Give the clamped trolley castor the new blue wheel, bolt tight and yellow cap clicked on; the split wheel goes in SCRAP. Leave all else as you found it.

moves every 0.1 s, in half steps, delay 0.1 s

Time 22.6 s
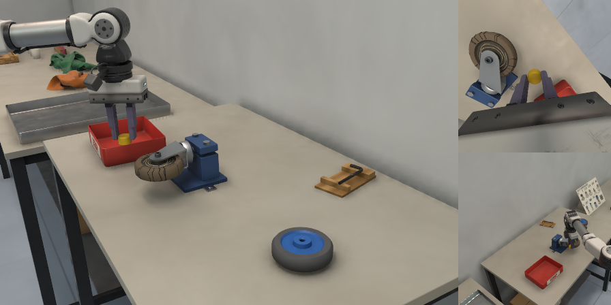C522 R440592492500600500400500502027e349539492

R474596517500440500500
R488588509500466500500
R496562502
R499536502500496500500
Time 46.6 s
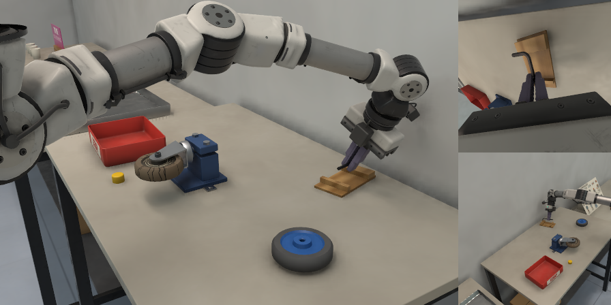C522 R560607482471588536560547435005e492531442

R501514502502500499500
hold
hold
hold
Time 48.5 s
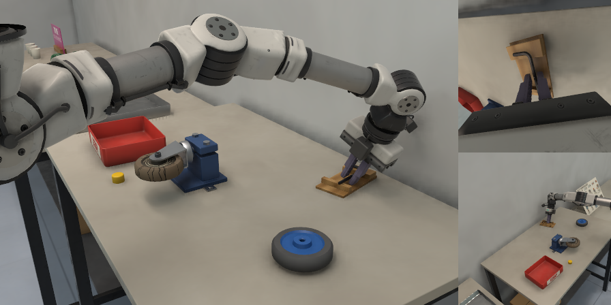C522 R561613482472589535561545435013e493536441

R513452483500504500500
R509444480497508502500
R487452487490522506500
R460466496483538510500
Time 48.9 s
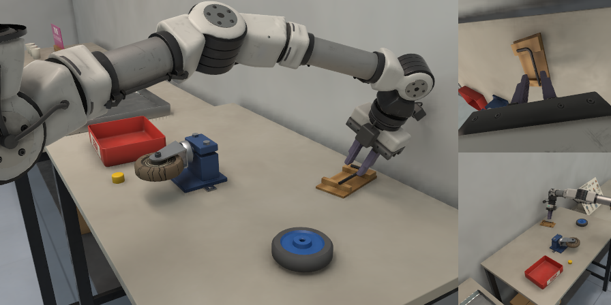C522 R563604478473590535558544432024e493531441

R428474501476558514500
R408474499470570516500
R394474498468578517500
R391478497469580514500e371460553
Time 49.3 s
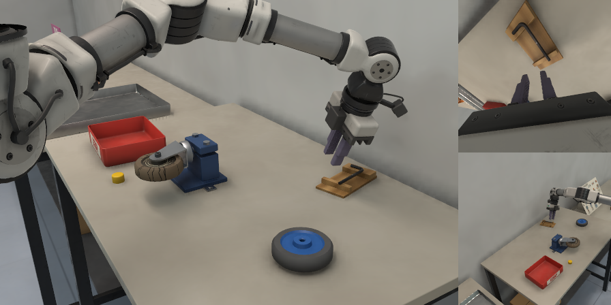C522 R548599478477592530520535409024e478520450

R390478498470582513500e366478549
R390478498470582513500e366488540
R391476500472584512500e364504534
R391478500474584511500e365510524
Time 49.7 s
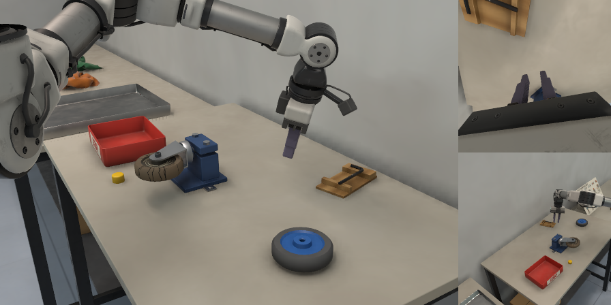C522 R525595478483596523463515408024e451514460

R391478500475584508500e366500510
R391478500476584507500e370492496
R390478498479586503500
R390478498480586502500
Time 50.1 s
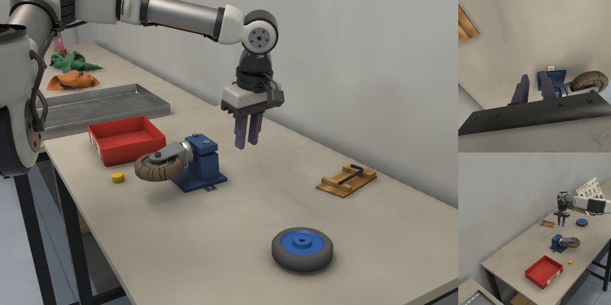C522 R503590478489598515417499444024e424514462

R391478500480586502500
R392478499482586501500
R392480499483588499500
R392480499486586497500
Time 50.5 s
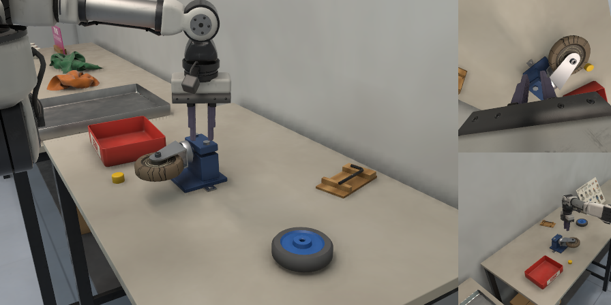C522 R481586477495600508400495501024e398515457

R401492498488578495500
R417504498491568496500
R449524500495544499500
R477534500497520499500
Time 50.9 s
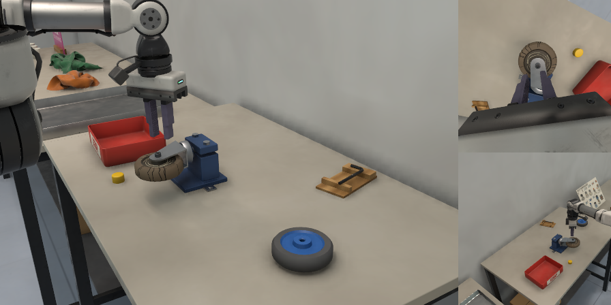C522 R462585477500600501414500551024e377521447

R496526500498506501500
R500510500
hold
hold
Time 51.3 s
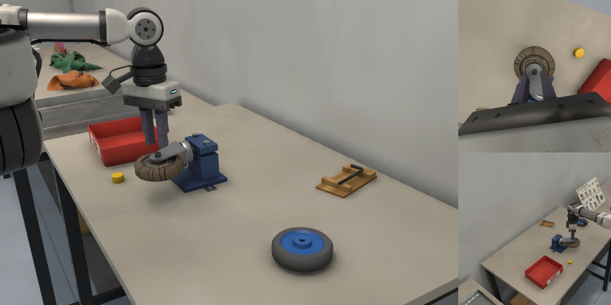C522 R461589477500600500416500555024e375524446

hold
R500514500500500500495
R499526498
R499530498
R500522500
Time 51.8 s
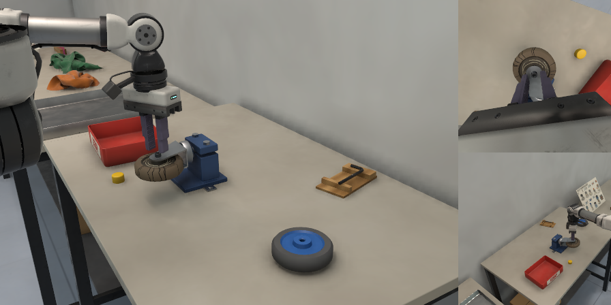C522 R461593477500600500416500555024e375525446

R500512500
R500504500
hold
R500500500502500499481
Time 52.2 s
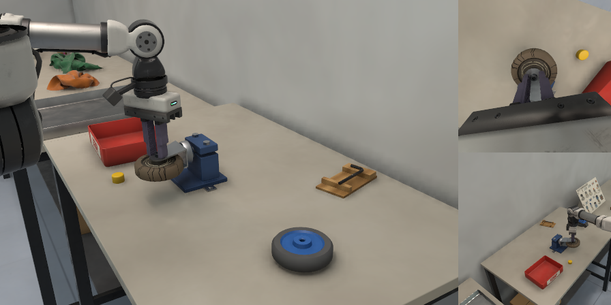C522 R460595477500600500416500555019e375527447

hold
hold
hold
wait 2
R498500501498450501500
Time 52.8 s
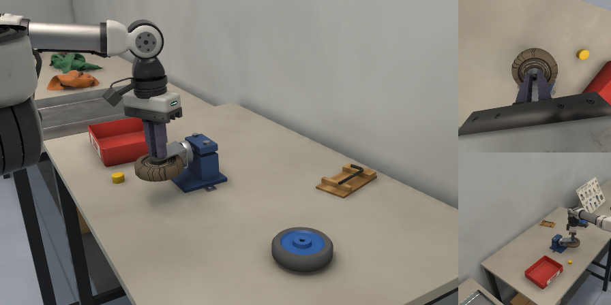C522 R461595477501600500417500555012e375527446

R498500501498400501500
R498500501498372501500
R498500501500370500500
R498500501498370501500
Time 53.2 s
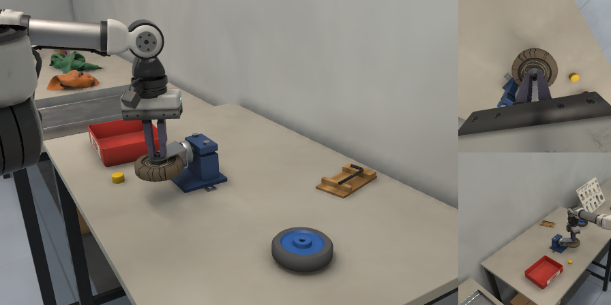C522 R461595477500600500400500493012e375524446

R498500501498370501500
R500500500498370501500
R500500500499370503500
R500502500498370501500
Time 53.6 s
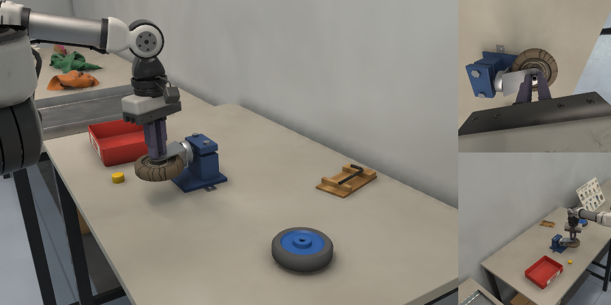C522 R461595477500600500444500417012e376519446

R500502500500372500500e501488497
R500500500500372500500e498506501
R500502500498370501500
R500502500498370501500e503486498
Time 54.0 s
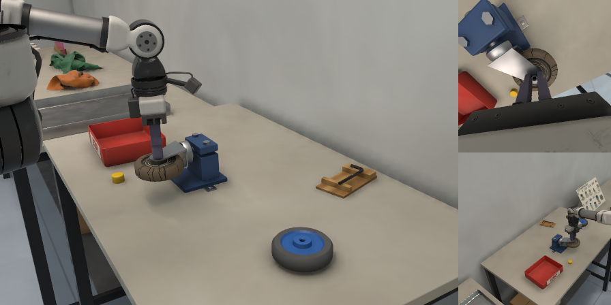C522 R461595477500600500529500404012e377516445

R500500500500370500500e500502500
R500500500500372500500
R500502500498372501500e502492499
R500500500498372501500e499508503
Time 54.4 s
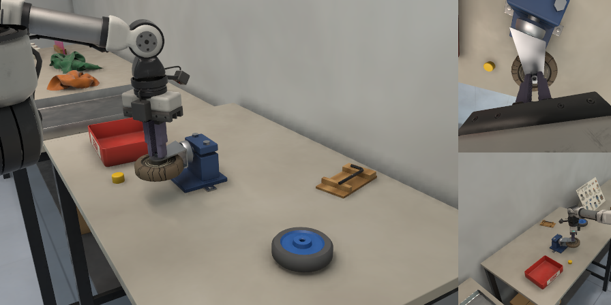C522 R461595477500600500593500464012e377516445

R500500500498370501500
R500502500500370500500e503490498
R498500501500370500500e500502500
R498500501498372501500e497512502
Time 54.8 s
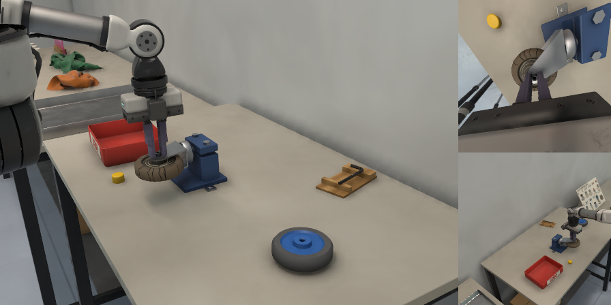C522 R461595477500600500586499551012e378515445

R498500501498380501510
R500502500500420500506
hold
hold
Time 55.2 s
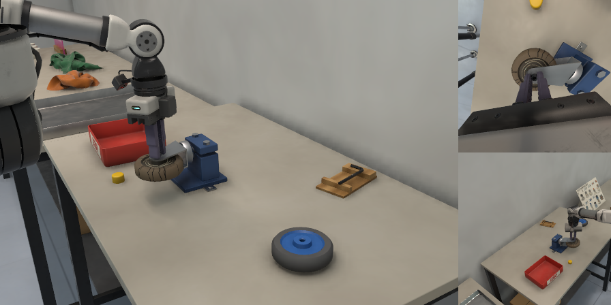C522 R461595477501600500535499594012e378514445

hold
R500500500
R500498500500508500500
R500498500500550500500
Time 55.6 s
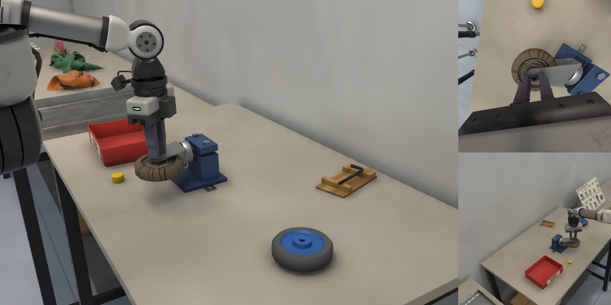C522 R461595477501600500535499594018e378514445

R500500500500596500500
R500500500501622502500e492532507
R498500501503628501500
R500500500502630499500
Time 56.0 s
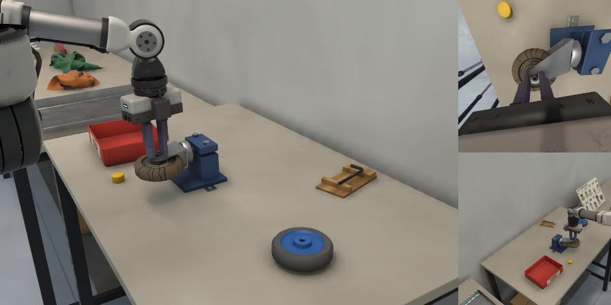C522 R461595477500600500585500553018e377518445

R500500500500628500500
R500500500500628500500
R501500502502628499500
R500500500502630499500
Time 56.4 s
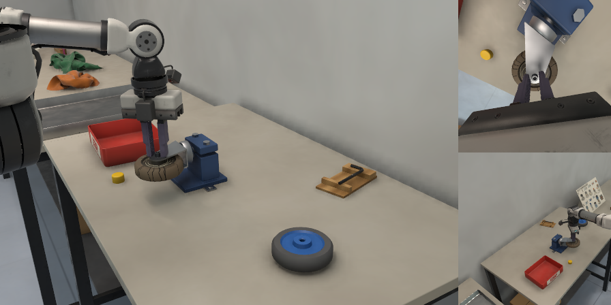C522 R461595477500600500594500467018e375523446

R500500500500630500500
R500500500501628502500
R500500500503628501500
R500500500502630499500e497526502
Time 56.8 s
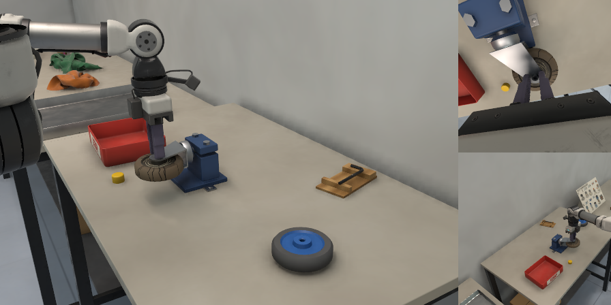C522 R461595477500600500533500406018e375527447

R498500501500630500500
R498500501500628500500
R500500500500628500500
R500500500500628500500
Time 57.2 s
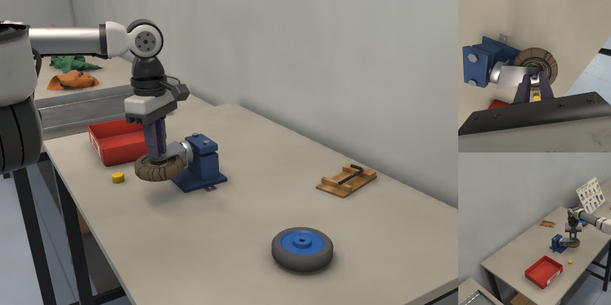C522 R460595477500600500447500415018e374532447

R500500500503628501500
R500500500503630501500
R500500500500630500500
R500500500500628500500
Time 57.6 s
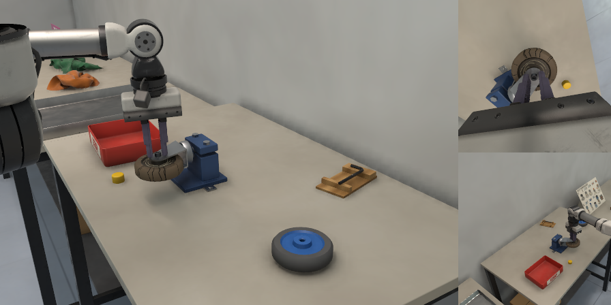C522 R460595477500600500401500489018e374534447

R500500500500620500482
R500500500503580501500
hold
R500500500500506500500
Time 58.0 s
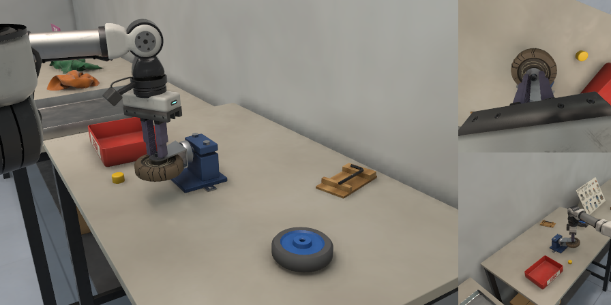C522 R460595477500600500416500555018e374536447

hold
hold
R498500501500490500500
R498500501500450500500e500502500
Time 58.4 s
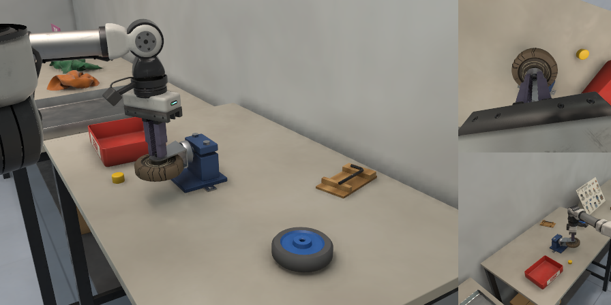C522 R461595477500600500417500555012e374536447

R498500501500404500500
R498500501498376501500
R498500501498370501500
R498500501498368501500
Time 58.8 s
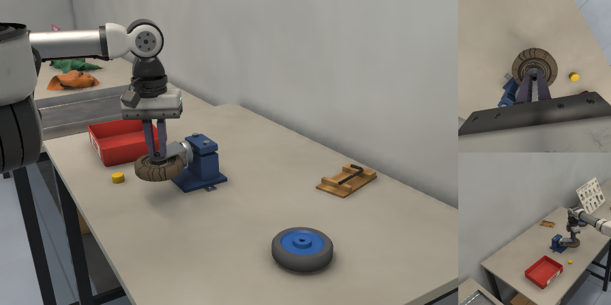C522 R461595477500600500400500493012e374535447

R498500501500368500500
R498500501500368500500
R498500501500370500500
R498500501498370501500
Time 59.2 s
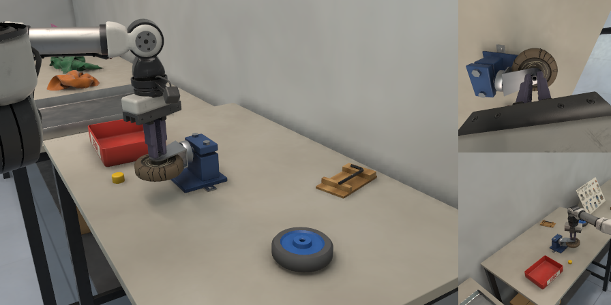C522 R461595477500600500444500417012e374532447

R498500501498370501500
R498500501500370500500e498488497
R498500501500370500500
R498500501500370500500
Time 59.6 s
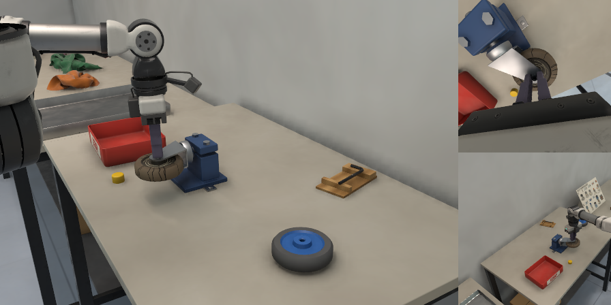C522 R461595477500600500529500404012e374529447

R498500501498370501500
R498500501498370501500
R498500501498370501500
R498500501500370500500
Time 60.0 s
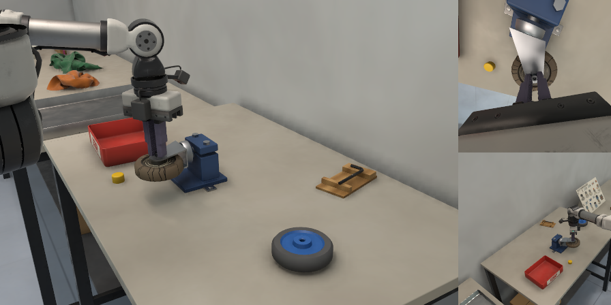C522 R461595477500600500593500463012e375525446

R498500501500370500500
R498500501498370501500e505476497
R498500501498370501500
R498502501498370501500
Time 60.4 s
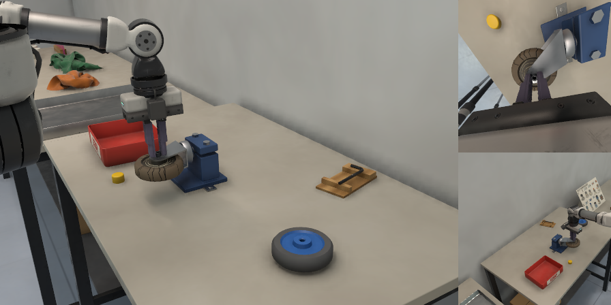C522 R461595477501600500587499550012e376520445

R498502501499378503510
R498502501499420503507
R498502501499466503500
hold
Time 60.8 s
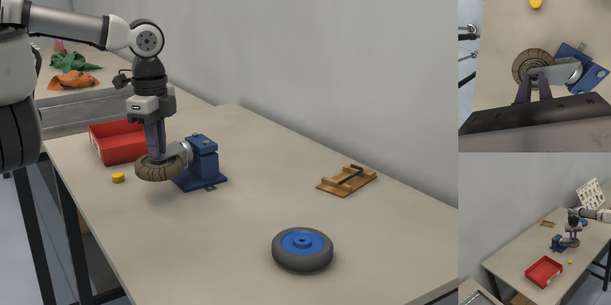C522 R460595477500600500536500593021e378514445

hold
hold
hold
hold
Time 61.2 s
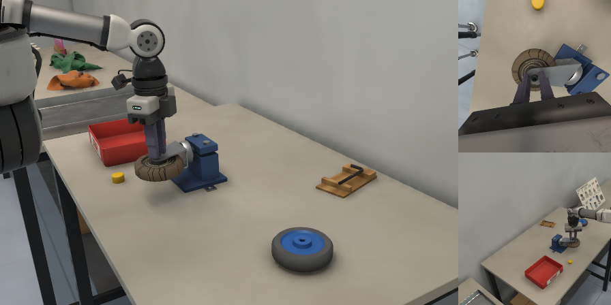C522 R460595477500600500535500594019e378514445

hold
R500500500502550499500
R500498500502600499500e487528501
R500500500500626500500
R500500500500628500500
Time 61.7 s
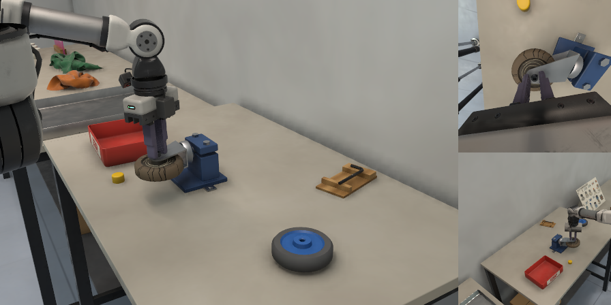C522 R460595477500600501563499578019e377516445

R500500500500628500500
R500500500500628500500
R500500500502628499500
R500500500502630499500
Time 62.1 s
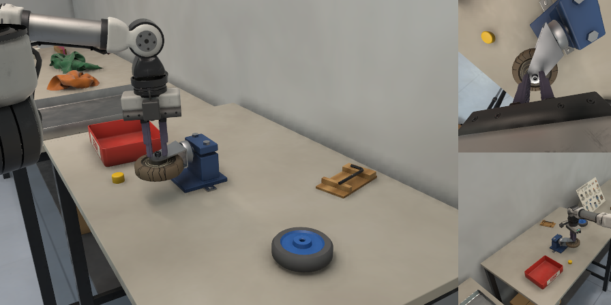C522 R460595477500600500600500500019e376522446

R500500500502630499500e495528503
R500500500500630500500
R500500500500628500500
R500500500503628501500
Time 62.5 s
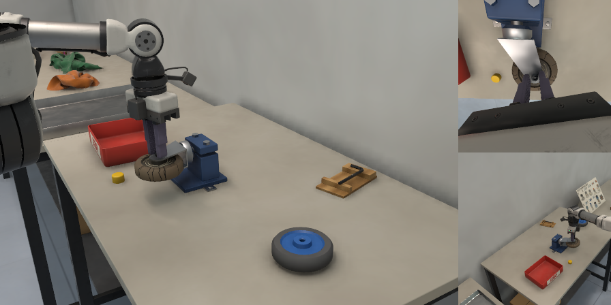C522 R461595477500600500562500421019e375527447

R500500500503628501500
R498500501500628500500
R500500500500630500500
R500500500500630500500e499522503
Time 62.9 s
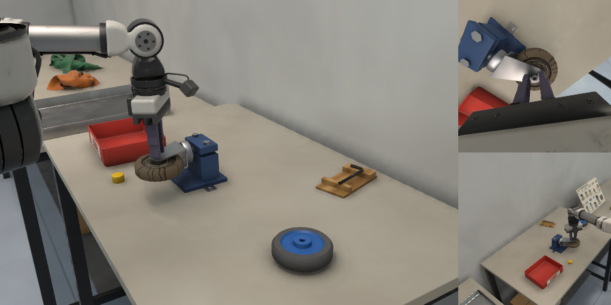C522 R460595477500600500478500403019e374530447

R500500500503628501500
R500500500500628500500
R500500500500628500500
R500500500500630500500
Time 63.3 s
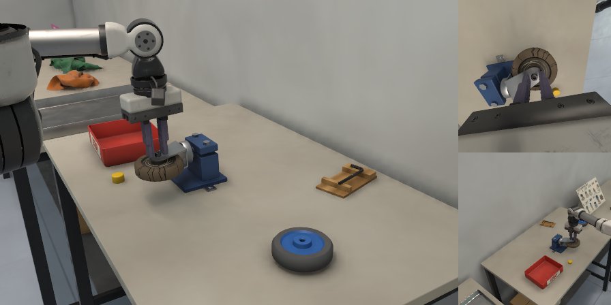C522 R460595477500600500410500457019e374534447

R500500500503630501500
R500500500503620501481
R500500500500578500500
R500500500500534500500
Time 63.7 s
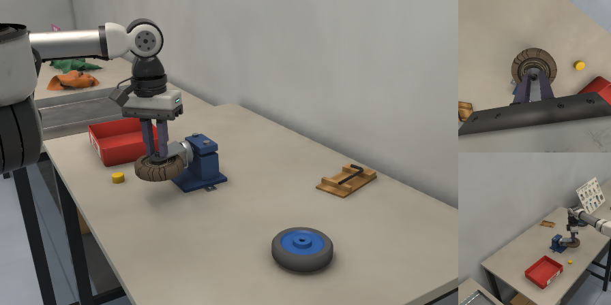C522 R460595477500600500409500542019e374536447

hold
hold
hold
R498500501500490500500
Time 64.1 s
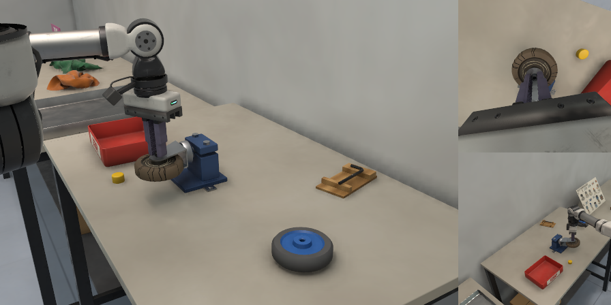C522 R461595477500600500417500555012e374536447

R498500501500448500500
R498500501498404501500
R498500501498376501500e500494500
R498500501498370501500
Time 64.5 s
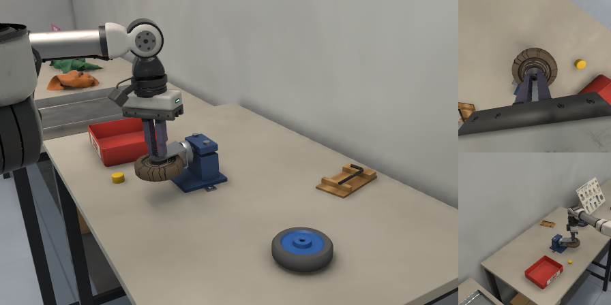C522 R461595477500600500404500526012e374535447

R498500501500368500500
R498500501500370500500
R498500501500370500500
R498500501498370501500
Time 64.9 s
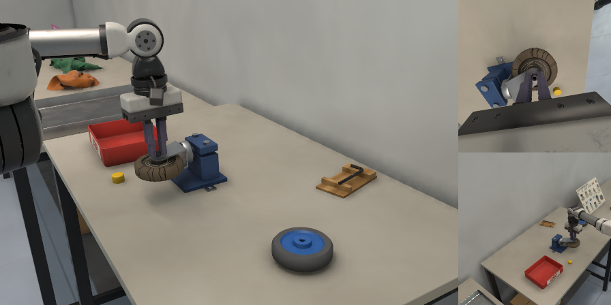C522 R461595477500600500419500441012e374533447

R498500501498370501500
R498500501500368500500
R498500501500368500500
R498500501500370500500
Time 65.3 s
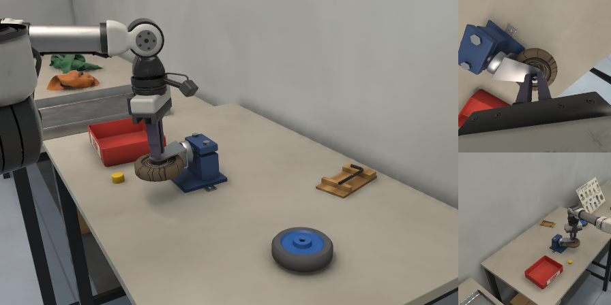C522 R461594477500600500496500400012e374530447

R498500501498370501500e504486500
R498500501498370501500
R498500501500368500500
R498500501500368500500
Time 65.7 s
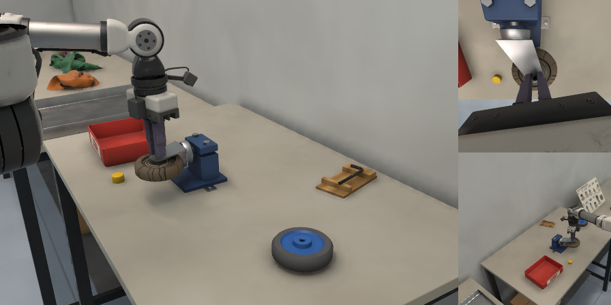C522 R461594477500600500575500434012e375526447

R498500501500370500500
R498500501498370501500
R498500501498370501500
R498500501498368501500
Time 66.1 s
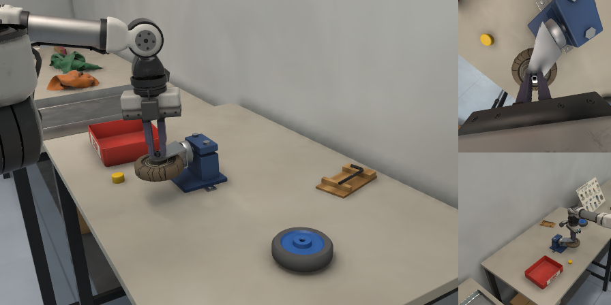C522 R461594477501600500598499518012e376521446

R498502501498370501500e507474496
R498502501499378503510
R498502501499420503507
R498502501498464501500
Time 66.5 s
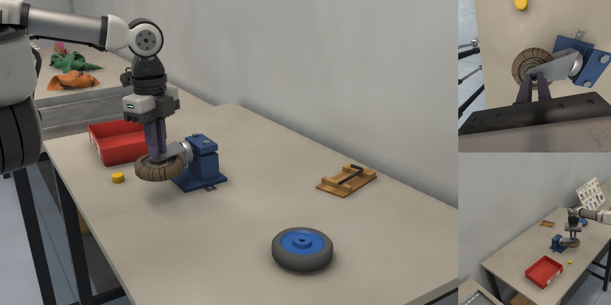C522 R461594477501600500549499587012e377516445

R498502501500492500500
R500500500500506500500
R500500500501550502500
R500500500500596500500
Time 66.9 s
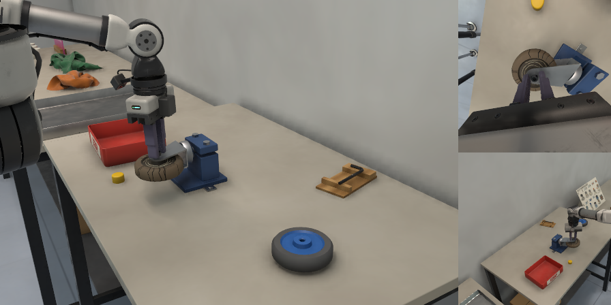C522 R460594477500600500536500593019e377515445

R500500500502622499500e491534505
R500500500502628499500
R500498500502630499500
R500500500500630500500
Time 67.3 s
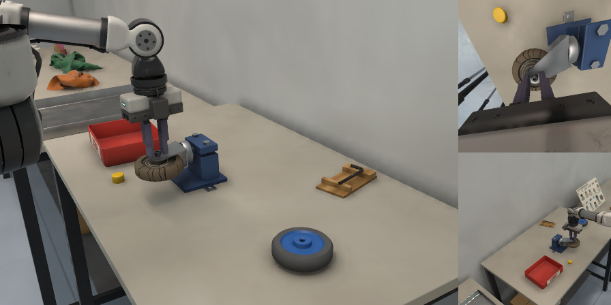C522 R460594477500600500590500543019e376520446

R500500500500628500500
R500500500503628501500
R500500500502628499500
R500500500500630500500
